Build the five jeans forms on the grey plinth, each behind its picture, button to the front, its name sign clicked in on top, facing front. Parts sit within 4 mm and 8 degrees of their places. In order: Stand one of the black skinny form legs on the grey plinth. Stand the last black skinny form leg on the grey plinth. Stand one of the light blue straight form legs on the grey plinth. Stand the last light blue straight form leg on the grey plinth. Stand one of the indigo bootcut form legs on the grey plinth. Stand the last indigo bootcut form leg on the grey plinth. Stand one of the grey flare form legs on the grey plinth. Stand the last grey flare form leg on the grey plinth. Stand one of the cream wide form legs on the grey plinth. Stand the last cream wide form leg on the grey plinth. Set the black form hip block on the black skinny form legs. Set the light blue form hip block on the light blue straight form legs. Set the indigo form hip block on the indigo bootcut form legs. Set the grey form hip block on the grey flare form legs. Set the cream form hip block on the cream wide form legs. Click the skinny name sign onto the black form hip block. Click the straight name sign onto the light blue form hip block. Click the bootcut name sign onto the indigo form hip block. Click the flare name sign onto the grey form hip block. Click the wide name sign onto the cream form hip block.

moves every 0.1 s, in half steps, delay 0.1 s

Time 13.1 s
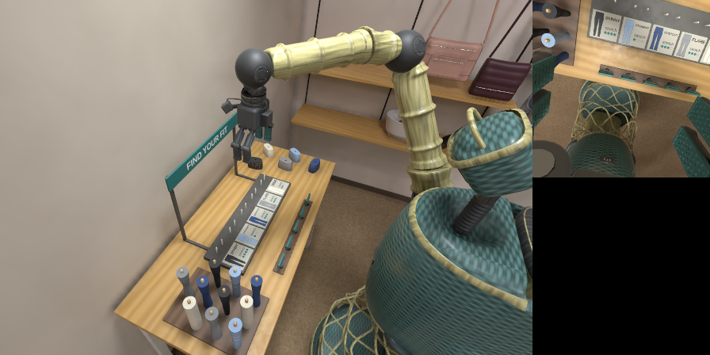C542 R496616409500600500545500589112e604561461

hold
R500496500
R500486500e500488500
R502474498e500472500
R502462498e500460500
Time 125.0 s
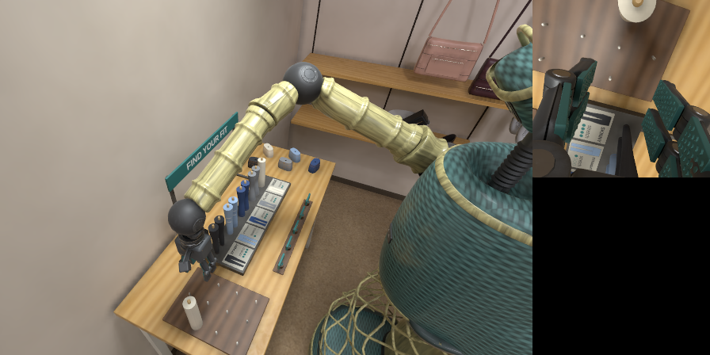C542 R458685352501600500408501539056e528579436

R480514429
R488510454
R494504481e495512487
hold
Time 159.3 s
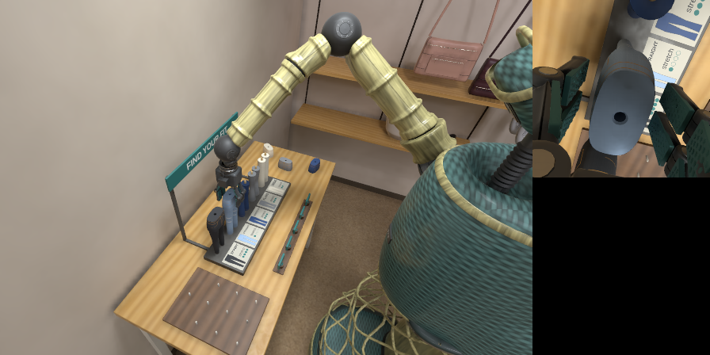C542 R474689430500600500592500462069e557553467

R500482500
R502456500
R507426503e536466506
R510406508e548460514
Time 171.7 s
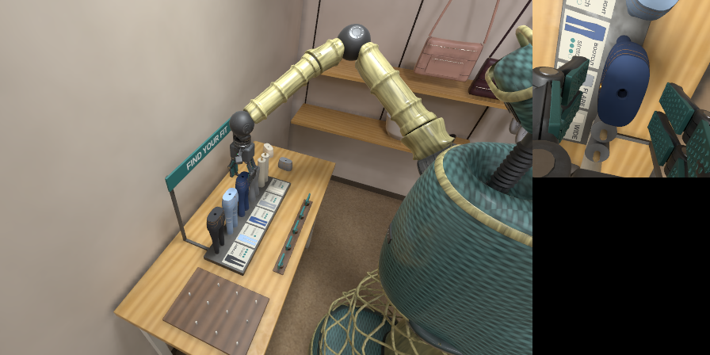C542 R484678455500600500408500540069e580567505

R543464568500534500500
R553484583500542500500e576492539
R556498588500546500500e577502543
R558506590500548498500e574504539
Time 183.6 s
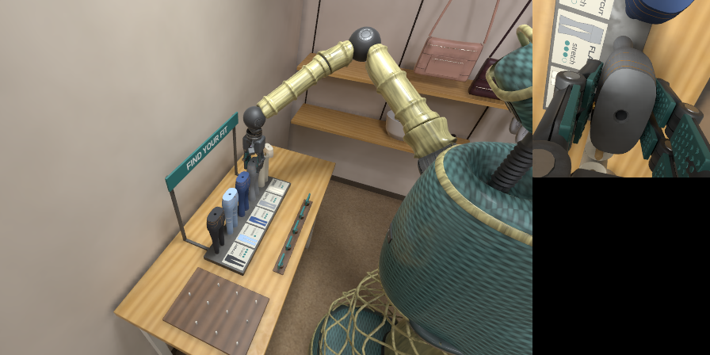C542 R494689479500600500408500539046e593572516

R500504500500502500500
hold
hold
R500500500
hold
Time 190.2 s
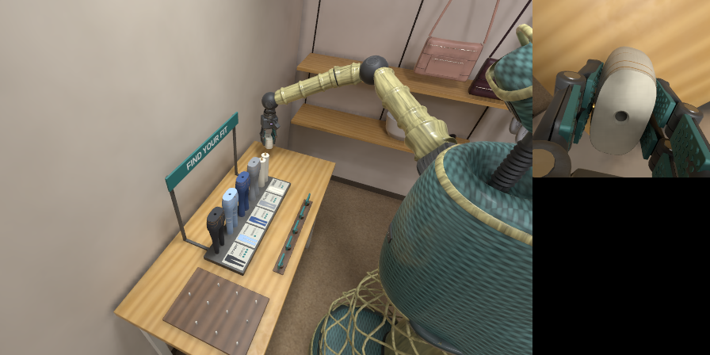C542 R511707559500600501403500477045e619600536

R495414440498532498500
R494416436500530500500
R493418432500530500500e514456489
R494424426500532498500e508462488
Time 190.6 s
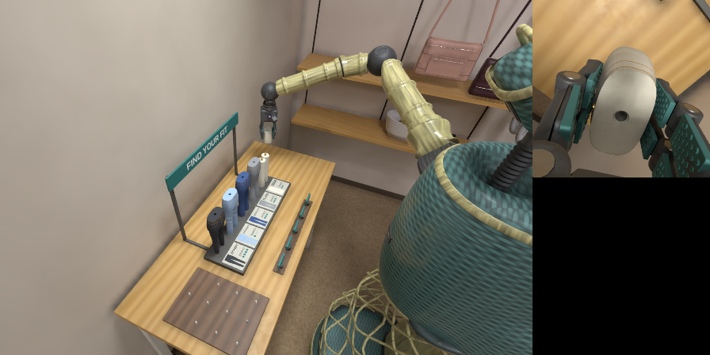C542 R510691548499600501400500496045e621592534

R492440416498532498500
R490458406498532500500
R490472400500532500500
R490484396500530498500e475468481
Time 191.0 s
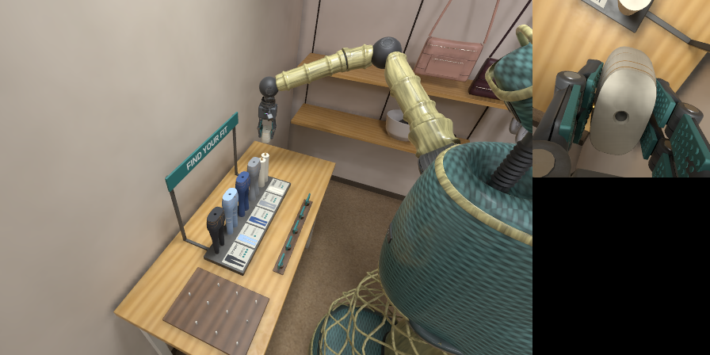C542 R507679527500600501403500523045e621580530

R490500398498526498500
R490514406498522500500
R493520428498514500500
R497520449
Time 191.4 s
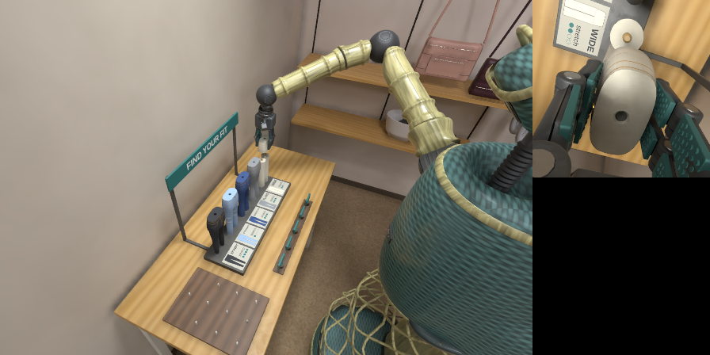C542 R505681508500600500408500539045e614575526

R498514474
R500504492500500500500
Re503506503
R500498500
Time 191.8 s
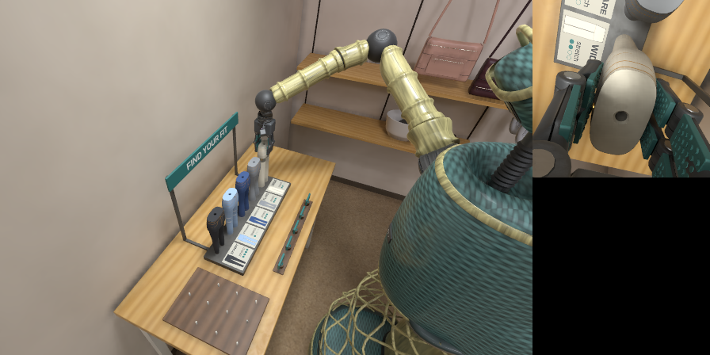C542 R505683504500600500408500539045e612575526

hold
hold
hold
R500502498
R500506498
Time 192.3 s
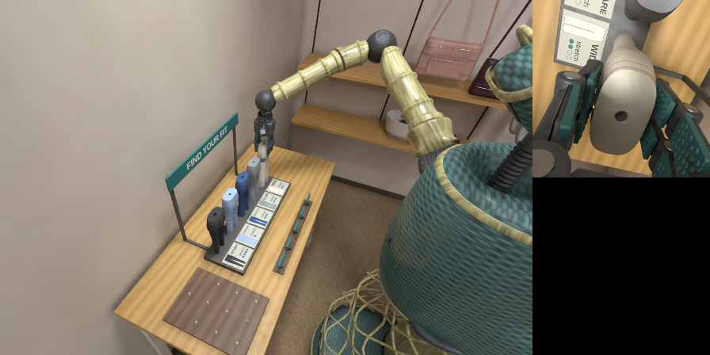C542 R505683504500600500408500539045e612576526

R500516498500502500500
R500522498
R500522500
R500518500
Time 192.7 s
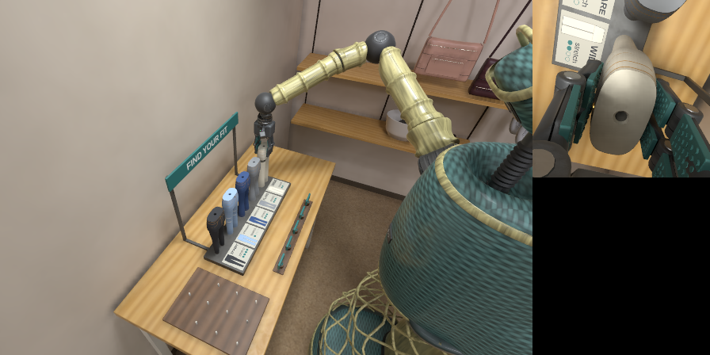C542 R505687504500600500408500540045e611577526

R500514500
R500508498
hold
hold
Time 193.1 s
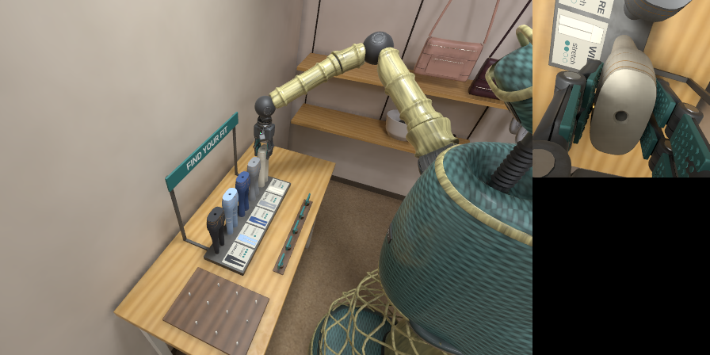C542 R505689504501600500408501540045e610577526

hold
R500502500
hold
R500498498
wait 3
R500500498500500500523
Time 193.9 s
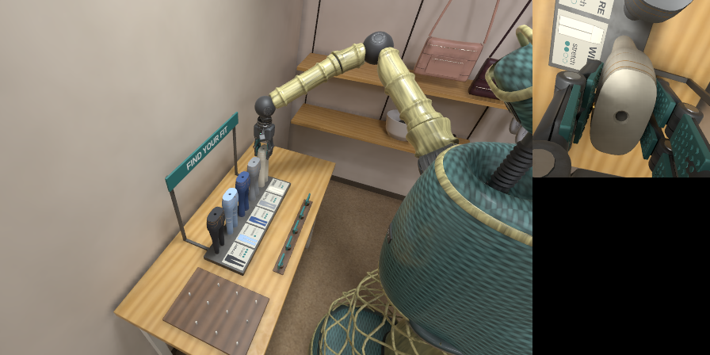C542 R505689504500600500408500540045e610577526

hold
hold
hold
R500488500
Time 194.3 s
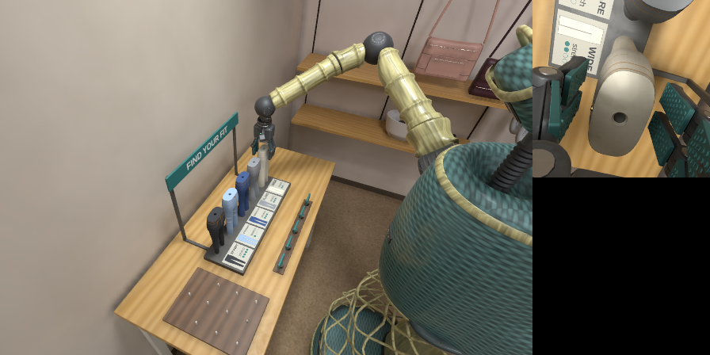C542 R505689504501600500408501540069e610577526

R502466500
R503446497
R508438490e524480499
R518442478e531482499
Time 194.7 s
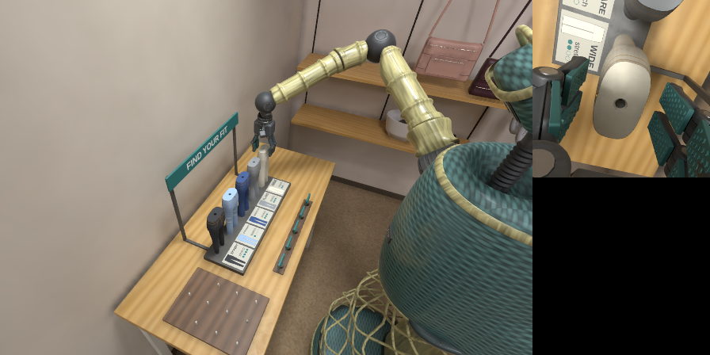C542 R505681504500600500408500540069e614574525

R539460453e534480499
R557476430e539480500
R568488420e541482501
R572506417500500500464e535486501
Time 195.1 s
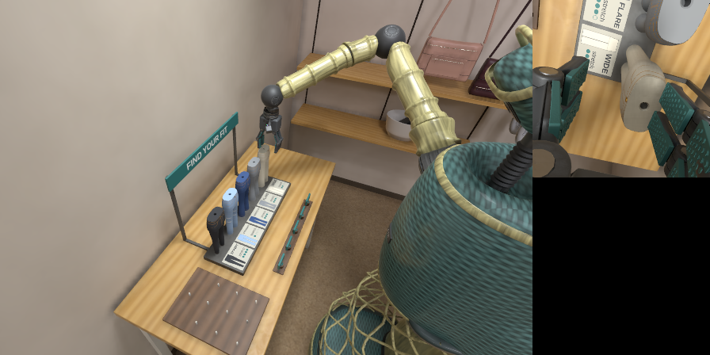C542 R514674493500600500408500540069e622570525

R570528419e523492501
R564550427e504500501
R554568437e486508501
R549582442e474514502
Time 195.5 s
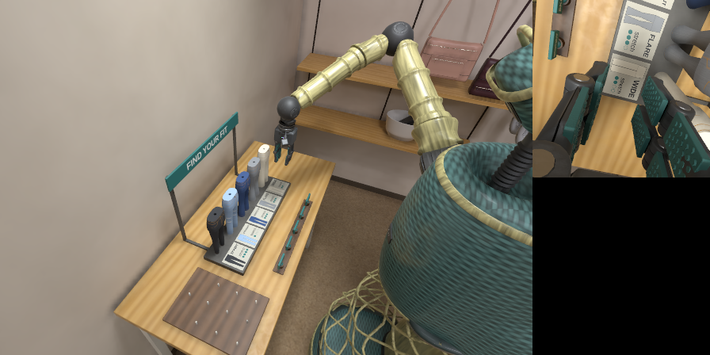C542 R529681476500600501408499540033e623569525

R545586445e463516500
R546588447e457518499
R546588447e450520497
R545586445e443522494
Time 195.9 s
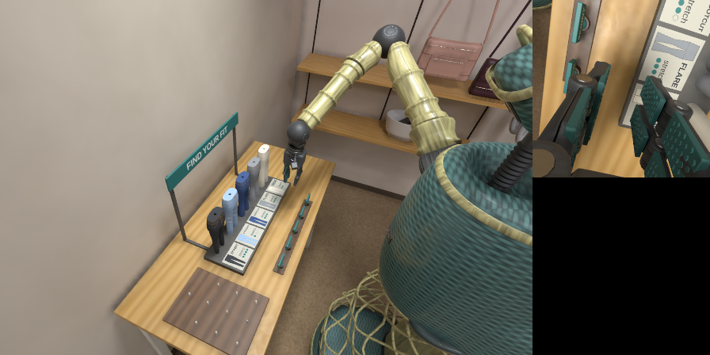C542 R537697466500600501408500540033e617572525

R547582445e439526493
R544574449e441528494
R536556459e454528496
R526536470
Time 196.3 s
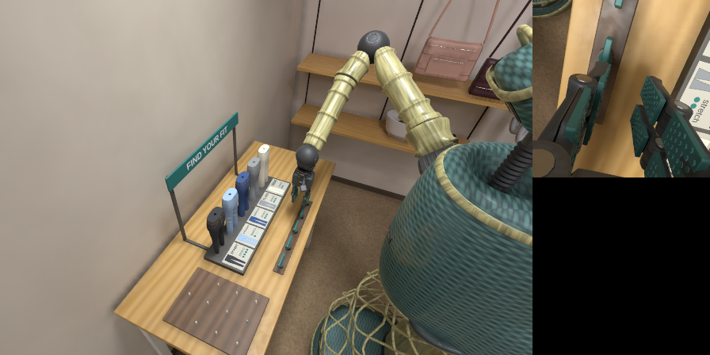C542 R547715455500600501408500540033e603577523

R513514485
R503502495
hold
hold
